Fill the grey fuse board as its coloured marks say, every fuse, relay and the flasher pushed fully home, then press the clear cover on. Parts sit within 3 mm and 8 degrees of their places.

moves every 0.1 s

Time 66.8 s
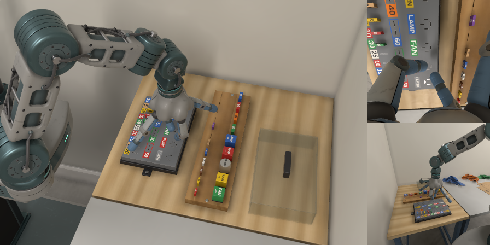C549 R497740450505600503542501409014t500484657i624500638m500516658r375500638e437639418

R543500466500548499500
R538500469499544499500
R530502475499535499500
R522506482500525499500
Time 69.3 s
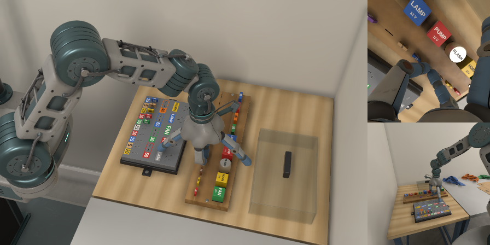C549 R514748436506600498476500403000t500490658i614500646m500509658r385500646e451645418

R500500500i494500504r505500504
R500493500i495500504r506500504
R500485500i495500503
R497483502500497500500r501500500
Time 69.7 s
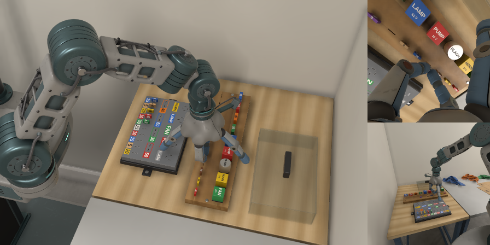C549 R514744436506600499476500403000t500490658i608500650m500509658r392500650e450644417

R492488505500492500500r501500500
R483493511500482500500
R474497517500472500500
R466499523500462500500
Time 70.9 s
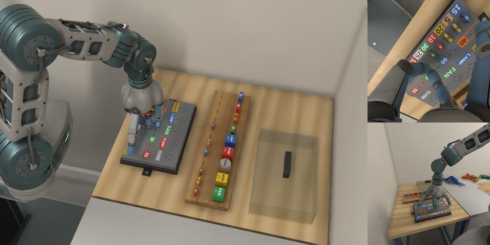C549 R474742462502600506596500472000t500490658i607500651m500509658r393500651e429636418

R493504504500492501500
R498503501
R499501500500500500500
R500500500
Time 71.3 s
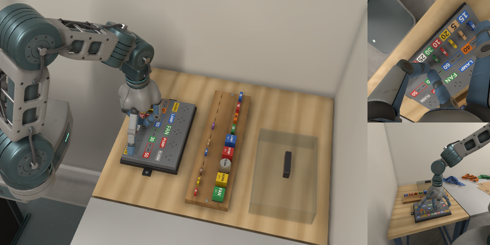C549 R472743463502600506597500476000t500490658i607500651m500509658r393500651e429636419

hold
hold
hold
R500501500
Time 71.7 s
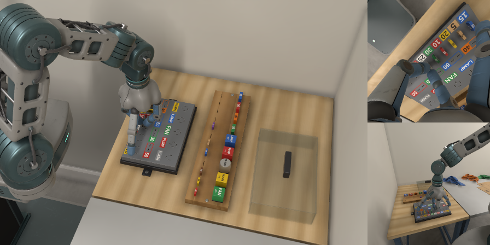C549 R473743463502600506597500476000t500490658i607500651m500509658r393500651e429636419

R501504500
R500506499
R500509499
R500512500
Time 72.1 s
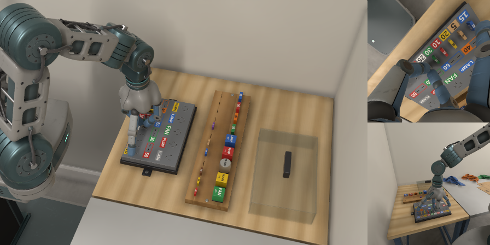C549 R473744463502600507597500476000t500491658i607500651m500509658r393500651e429636419

R500514500
R500515499
hold
hold
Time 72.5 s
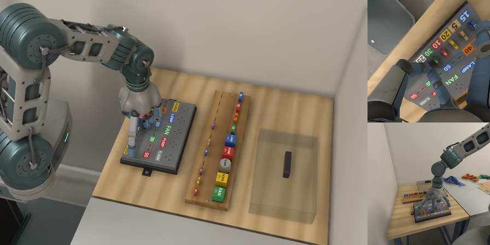C549 R473745463502600507597500476000t500490657i607500651m500509658r393500651e430636420

R500506499
R500501499t500502499i505500497m500496498r495500497
R500499500t500497499i510500493m500503499r488500492
R500499500t500494500i513500491m500507500r486500490
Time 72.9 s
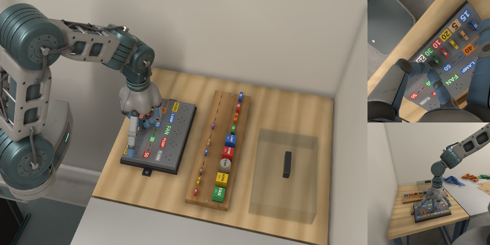C549 R473745463502600506597500476001t500489657i613500647m500510657r386500647e430637420

R500498500t500493500i511500492m500508500r488500491
Rt500496501i508500494m500505501r492500493
R500498500i506500495m500502500
R500496500i503500497
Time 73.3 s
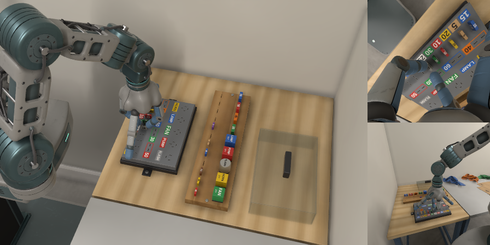C549 R473744463502600506597500476013t500484658i623500639m500516657r376500639e429636419

R501495498500501500500
R504495495500505500500
R511496485500514500500
R518498474500523500500
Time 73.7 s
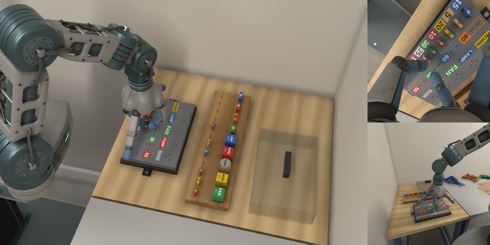C549 R476742459503600506593500462013t500484658i624500638m500516657r376500638e429636418

R526500462500533500500
R531500454500540500500
R536500448500546500500
R538500445500549499500
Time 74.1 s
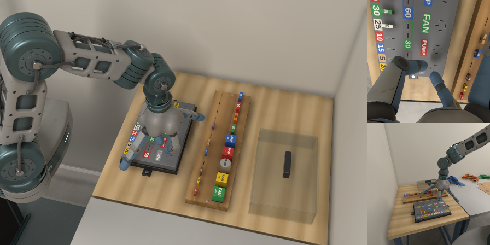C549 R490742438505600504554500416013t500484658i624500638m500516657r376500638e431637412

R538500446500548499500
R536500449500546499500e517510487
R532501455499540500500
R526503462499533500500
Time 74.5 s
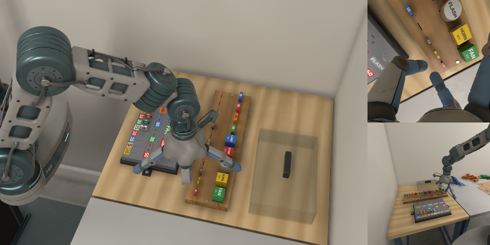C549 R504742417506600500493500400013t500484658i624500638m500516657r376500638e438640407

R518508476500522499500
R510512487500513499500
R503512494
R501510499
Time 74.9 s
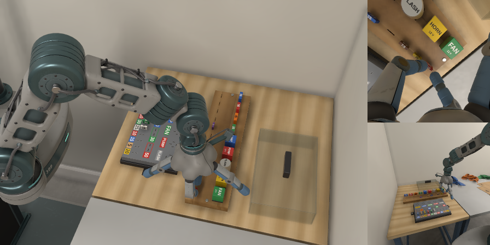C549 R508746412506600499476500403013t500484658i624500638m500516657r376500638e444643405

R500506500
hold
hold
hold
Rt500506499m500495500
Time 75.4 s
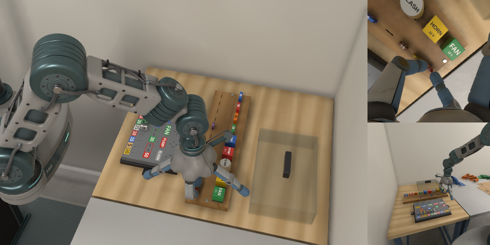C549 R508748412506600499476500403013t500484658i624500638m500516657r376500638e444643406

hold
Rt500505500
Rt500504500m500495500
Rt500504500m500495500
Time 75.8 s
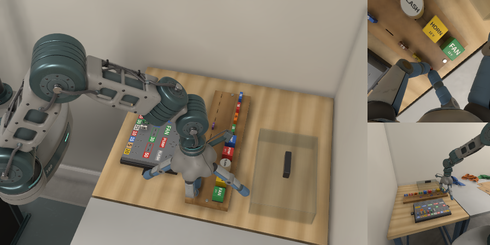C549 R508748412506600499476500403000t500491657i624500638m500510657r376500638e444643406

R500501500t500504500m500495500
Rt500502499i500500501m500497498
Rt500504497i496500503m500494496r503500503
Ri493500506r506500505
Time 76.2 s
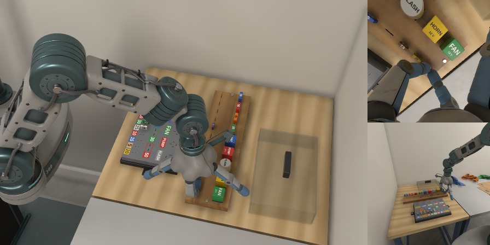C549 R508748412506600499476500403000t500491658i622500640m500510658r377500639e444643406

Rr507500506
Ri494500505r506500505
Ri493500505r507500505
Ri493500505r506500504
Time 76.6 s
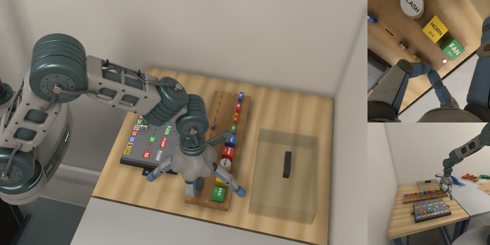C549 R508748412506600499476500403000t500491657i614500646m500510657r385500646e444643406

R500496500i493500505r505500504
R500486500i494500504r506500504
R498480502500499500500
R496481505500495500500r501500500
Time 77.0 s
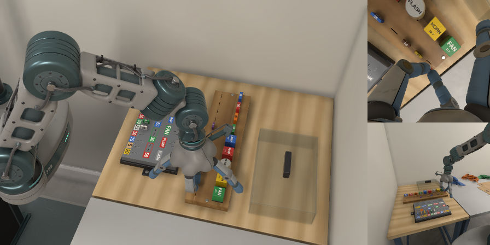C549 R507742413507600499478500403000t500491657i608500650m500510657r392500650e442642405

R490488513500487500500r501500500
R481494523500477500500
R472497533500467500500
R467499541500460500500
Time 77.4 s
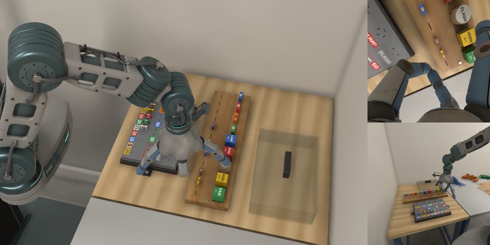C549 R499739424507600501516500401000t500491657i607500651m500510657r392500650e435638407

R463500547500455500500
R460500549500451501500
R461500548500451501500
R463500546500454501500
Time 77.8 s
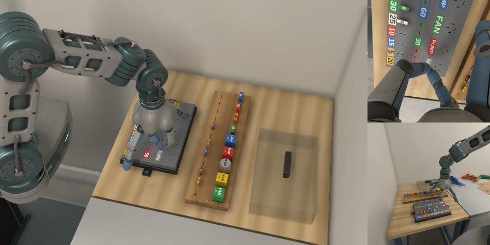C549 R482739444505600505576499436000t500491657i607500651m500510657r392500650e427635411

R467502541500460501500
R473505534500467501500
R482507523500477501500
R490508512501488500500
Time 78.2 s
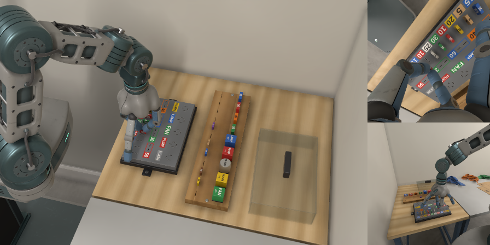C549 R472742457502600506596500474000t500491657i607500651m500510657r392500650e426635415

R496506505501495500500
hold
R500500500
hold
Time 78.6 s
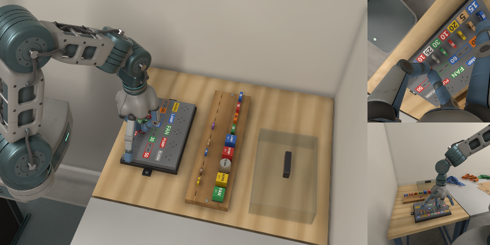C549 R471743458502600507597500476000t500491657i607500651m500510657r392500650e426635416

hold
R500501500
R500502500
R500504500
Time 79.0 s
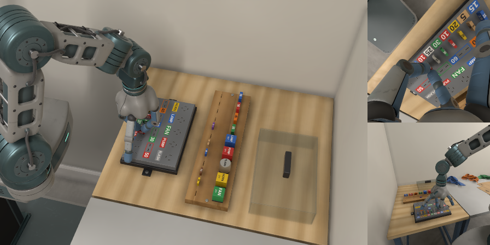C549 R471743458502600507597500476000t500491657i607500651m500510658r392500650e426635416

R500506500
R500508500e503504503
R500511500e502507503
R500513499e504505504
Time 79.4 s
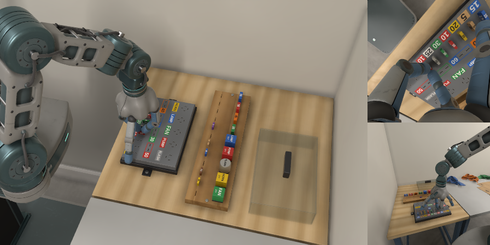C549 R471744458502600507597499476000t500491657i607500651m500510657r392500650e427636416

R500514499
hold
R500511499
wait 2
R500505499t500503499i501500499m500495498r499500500
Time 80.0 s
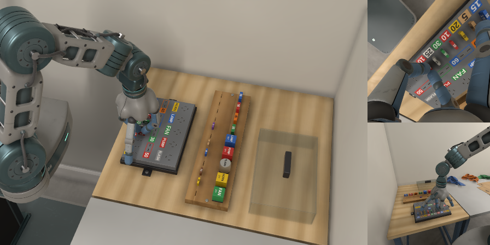C549 R471745458502600507597499476000t500491657i607500651m500510657r392500650e427636416

R500500499t500499500i508500495m500500499r493500495
R500499499t500495500i515500489m500505500r486500490
Rt500493500i515500489m500506500r487500490
R500499500m500506501r490500492
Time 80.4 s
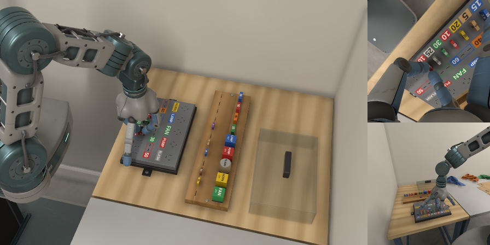C549 R471745457502600507597500476007t500487657i619500642m500513657r381500643e427636416

R500498501
R500496500
R501494500
R504492499500504500500
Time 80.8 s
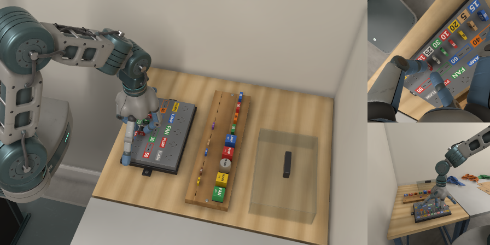C549 R471743458502600507597500476013t500484657i624500638m500516657r377500639e426636416

R509491497500509500500
R519493494500519500500
R529496491500530500500
R539499488500540500500
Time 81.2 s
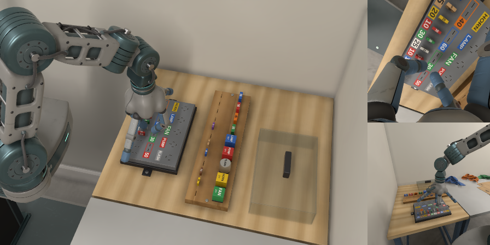C549 R479740455503600506587500450013t500484657i624500638m500516657r376500639e428636415

R545500486500546500500
R549500485500549500500
R550500485500551500500
R548500485500548499500
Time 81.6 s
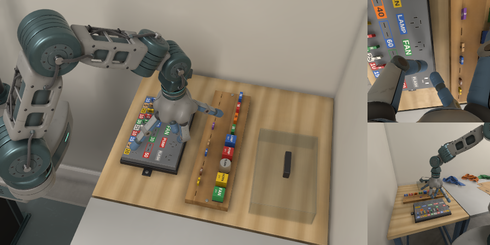C549 R499740449505600502533501406013t500484657i624500638m500516657r376500639e440640418

R543501487499544499500
R534503490500535499500
R525506493500525499500
R513511495500514499500e512510502
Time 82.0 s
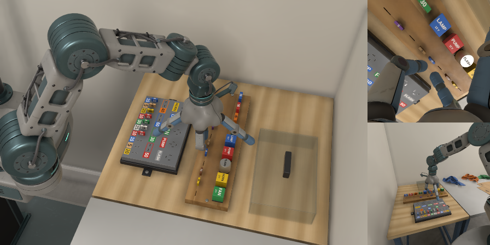C549 R513741444506600499484500401013t500484657i624500638m500516657r376500639e451644421

R505515498
R501515500
R500512500
R499507500
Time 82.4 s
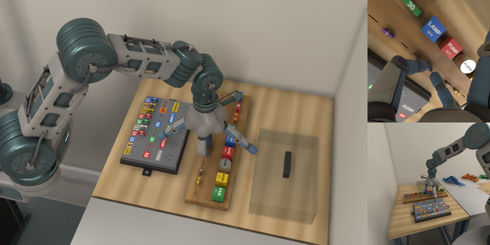C549 R516747444506600499476500403013t500484657i624500638m500516657r376500639e453647422

hold
hold
hold
Rt500504500m500495500
hold
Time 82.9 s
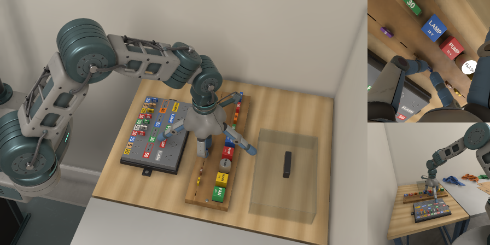C549 R516748444506600499476500403012t500485657i624500638m500515658r376500639e453647422

Rt500504500m500495500
Rt500504500m500499500
Rt500504500
Rt500504500m500501500
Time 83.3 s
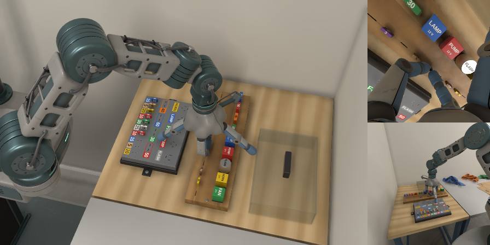C549 R516748444507600499476500403003t500490657i624500638m500512658r376500639e453647422

Rt500504501
Rt500501499i499500501m500495498r501500501
Rt500502498i496500503m500493497r506500505
Ri494500505r507500506
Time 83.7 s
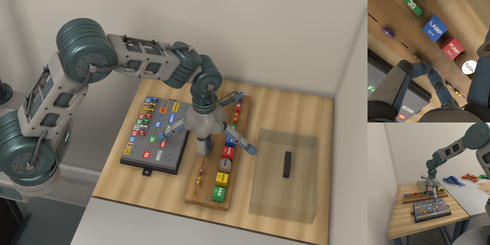C549 R516748444507600499476500403000t500492657i623500639m500511657r377500639e453647422

Ri493500506r507500506
Ri493500505r507500505
Ri493500505r506500504
hold
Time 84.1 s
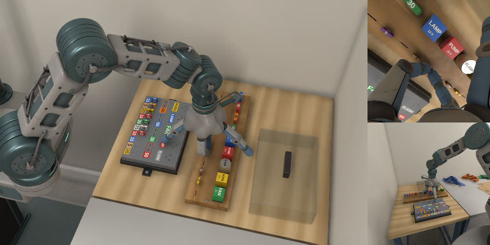C549 R516748444507600499476500403000t500491657i614500646m500510657r387500647e453647422

Ri493500504r506500504
R500496500
R500488500
R499483501500499500500
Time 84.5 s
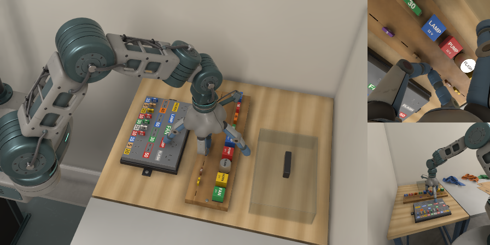C549 R516747444506600499476500403000t500491657i608500650m500510657r392500650e452646421

R495484501500495500500
R487490502500487500500
R477495504500477500500
R466499506500467500500
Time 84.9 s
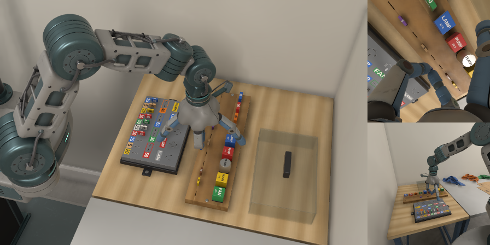C549 R510741445507600500495500400000t500491657i607500650m500510657r393500651e447643420

R458500508500459500500
R453500509500455501500
R451500509500452501500
R452500509500452500500
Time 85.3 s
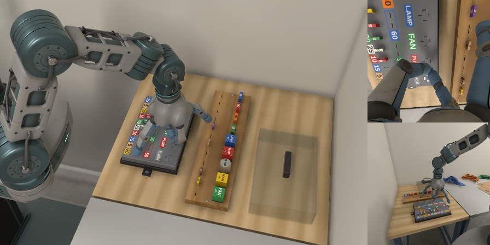C549 R491741448506600504557500418000t500491657i607500650m500510657r393500651e434637416

R454499508500454500500
R459500507500459501500
R467502506499466501500
R477504505500477501500
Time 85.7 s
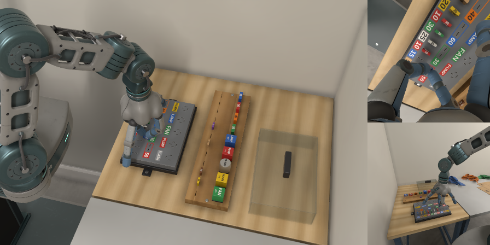C549 R473741451503600506594499465000t500491657i607500650m500510657r393500651e424634413

R487504503500488501500
R495503501500495501500
hold
hold
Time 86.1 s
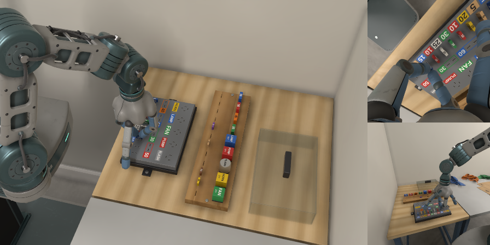C549 R470743452502600507597500476000t500491657i607500650m500510657r393500651e423634412

hold
R500501499
R500503499
R500505499
R500506500
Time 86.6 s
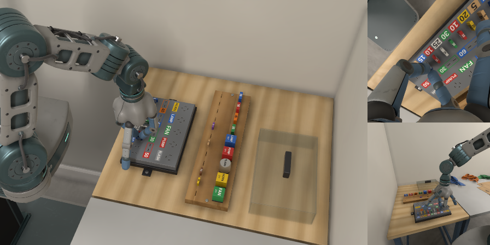C549 R470743452502600507597500476000t500491657i607500650m500510657r393500651e424634413

R500508500
R500511500
R500514499
R500516499
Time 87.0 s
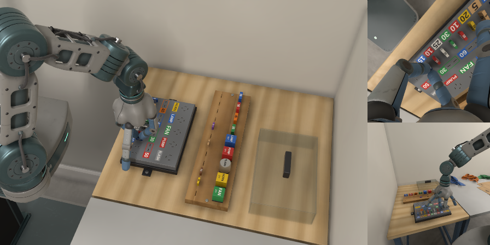C549 R470745452502600507597500476000t500491657i607500650m500510656r393500651e425634413

hold
hold
R500505499i500500501
R500500499t500500499i504500498m500498499r496500497
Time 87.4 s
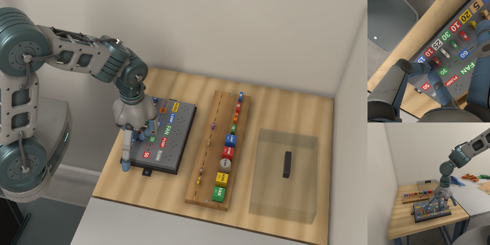C549 R470745452502600507597500476000t500491657i607500650m500510657r393500651e425635413

R500499499t500496500i509500494m500502500r489500492
R500499500t500493501i514500490m500506501r486500490
Ri512500491r489500491
R500498500i509500493r492500493
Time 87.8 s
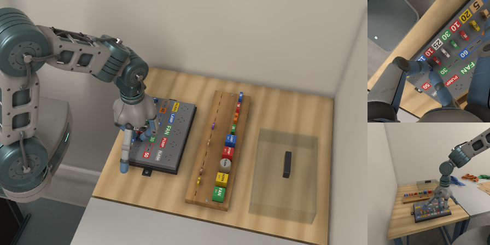C549 R470745452502600507597500476010t500485657i620500642m500514657r380500642e425635413

R500496500
R501494500
R504492500500504500500
R510491500500509500500
